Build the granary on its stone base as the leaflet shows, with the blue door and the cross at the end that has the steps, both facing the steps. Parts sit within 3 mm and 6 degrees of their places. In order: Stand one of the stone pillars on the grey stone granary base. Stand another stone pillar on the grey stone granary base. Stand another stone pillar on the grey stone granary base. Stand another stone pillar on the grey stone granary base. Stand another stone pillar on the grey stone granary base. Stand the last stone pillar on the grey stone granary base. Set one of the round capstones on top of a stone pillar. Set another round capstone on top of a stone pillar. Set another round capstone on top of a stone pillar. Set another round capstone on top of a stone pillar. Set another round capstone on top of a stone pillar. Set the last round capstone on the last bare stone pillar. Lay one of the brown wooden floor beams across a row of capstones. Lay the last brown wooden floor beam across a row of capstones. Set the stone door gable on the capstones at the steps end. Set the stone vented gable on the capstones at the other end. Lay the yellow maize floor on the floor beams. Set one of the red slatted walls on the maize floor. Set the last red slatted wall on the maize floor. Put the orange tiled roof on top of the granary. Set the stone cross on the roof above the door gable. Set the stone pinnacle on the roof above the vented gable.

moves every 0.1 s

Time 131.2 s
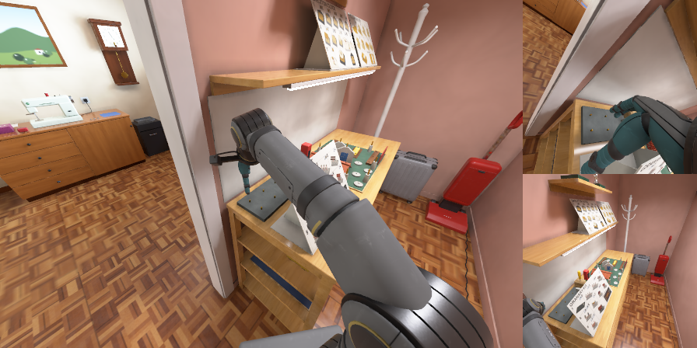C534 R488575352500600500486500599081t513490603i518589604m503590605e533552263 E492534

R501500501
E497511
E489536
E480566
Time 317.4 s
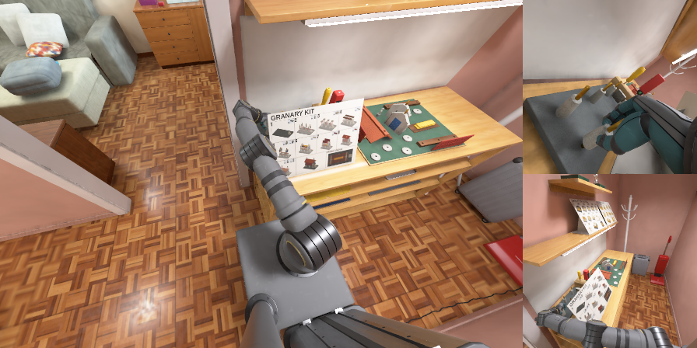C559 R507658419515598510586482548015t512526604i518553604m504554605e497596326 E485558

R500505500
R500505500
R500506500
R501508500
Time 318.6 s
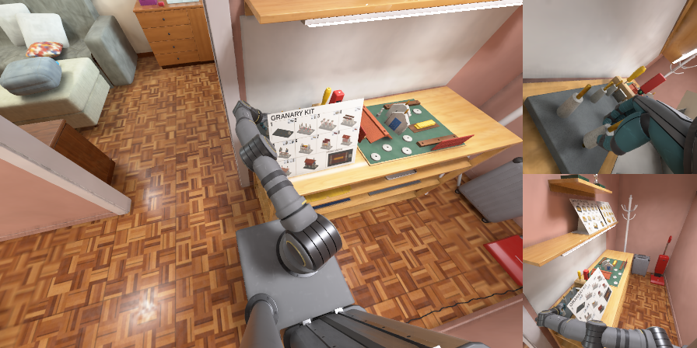C559 R507659419515598510586482548015t512527604i517554604m504554605e498596326 E485558

R500494500t502509498i500493499
R500495500498500500500
R500497501496500500500
R501500501
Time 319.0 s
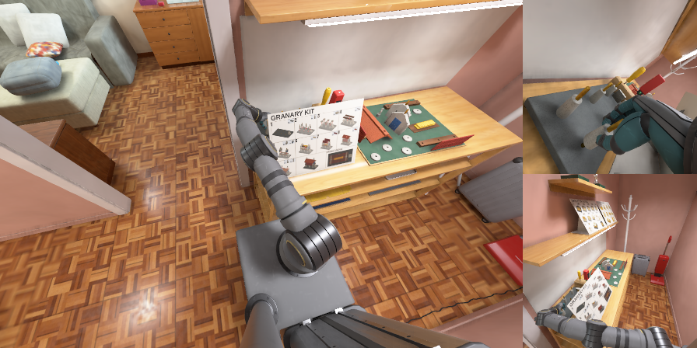C559 R507657419515599508586483549015t513526604i518553605m504554605e498597326 E485558

R501502501
R501503500499500500500
R500504499
R501504500
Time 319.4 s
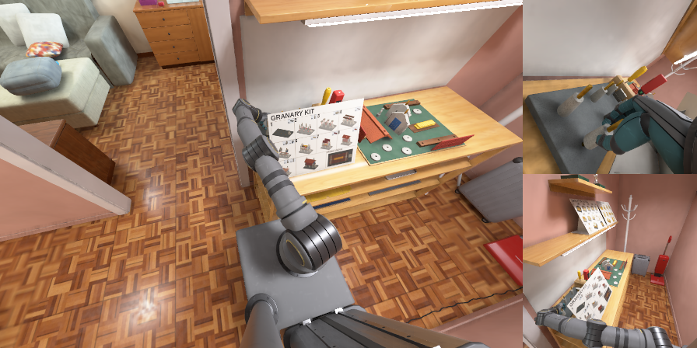C559 R507658419515599506586484549015t513526604i518553605m504554605e499599327 E485558

R501504500
R501505500
R500506500
R500508500
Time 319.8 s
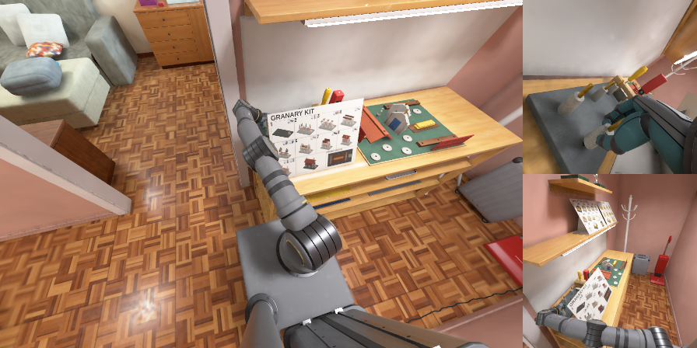C558 R507659420515599507586484549015t513526604i518553605m504554605e499599327 E485558

R501499500
R501499500
hold
hold
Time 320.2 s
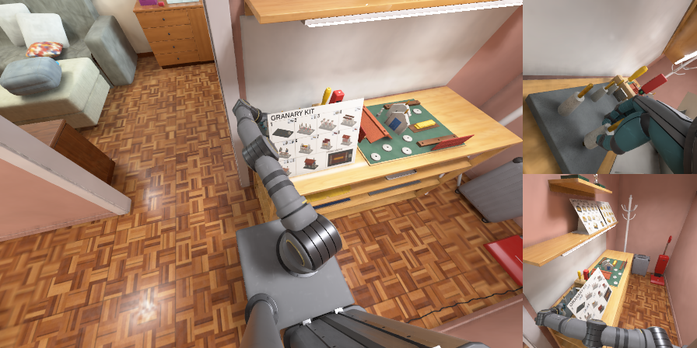C559 R507659419515599506586484549015t513526604i518553605m504554605e499599327 E485558

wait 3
R501501500
hold
hold
R500502500
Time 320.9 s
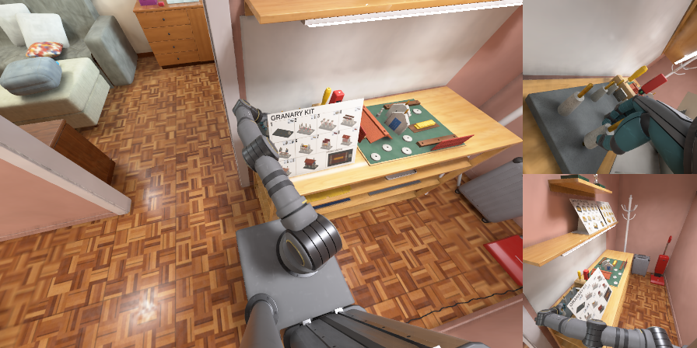C558 R507659419515599506586484549015t513526604i518553605m504554605e499599327 E485558

hold
R501501500
R501500500
hold
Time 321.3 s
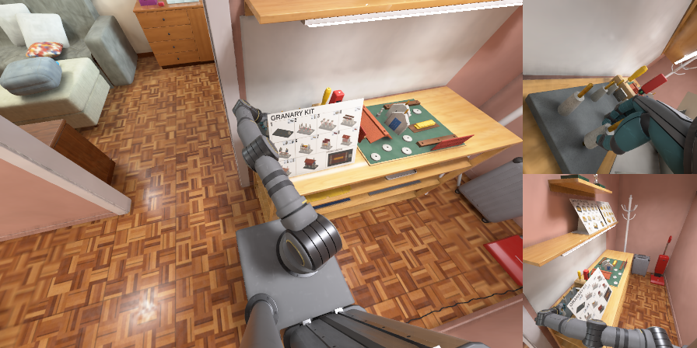C558 R507659419515599506586484549015t513526604i518553605m504554605e499599327 E485558

R500499500
R500498501
R500499501
R501499501
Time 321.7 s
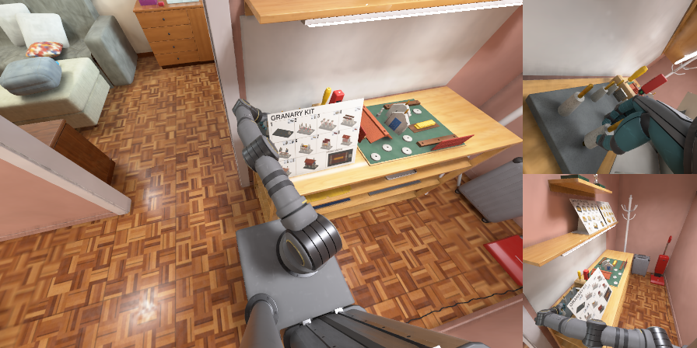C559 R507659419515599506586484549015t513526604i518553605m504554605e499599327 E485558

R503498501
hold
R503499500
R501501500
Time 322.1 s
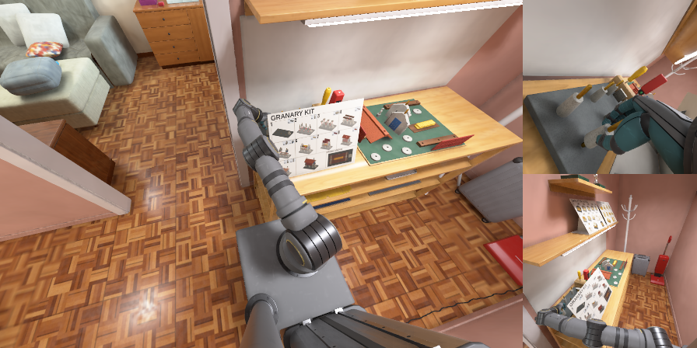C559 R508658419515599506586484549015t513526604i518553605m504554605e499599327 E485558

R501502500
R500503500
R501503500
R500503500
R500502499
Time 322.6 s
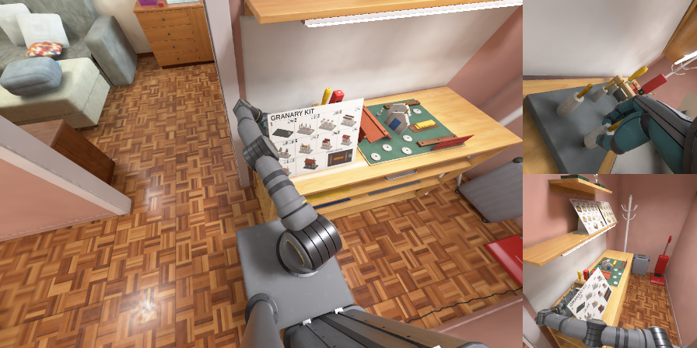C558 R508659420515599507586484549015t513526604i518553605m504554605e499599327 E485558

R500501498
R500500498
hold
R499499498
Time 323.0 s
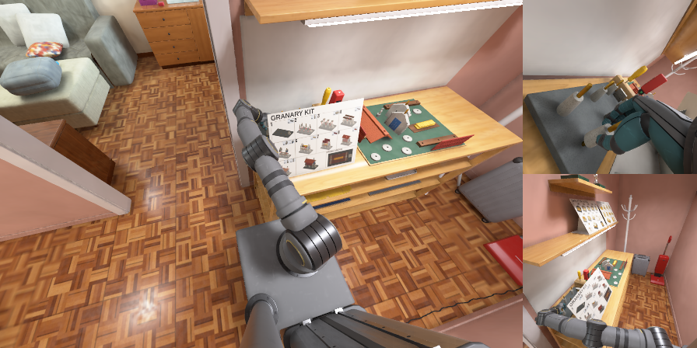C559 R508659419515599507586484549015t513526604i518553605m504554605e499598327 E485558

hold
hold
R499498500
R499499500
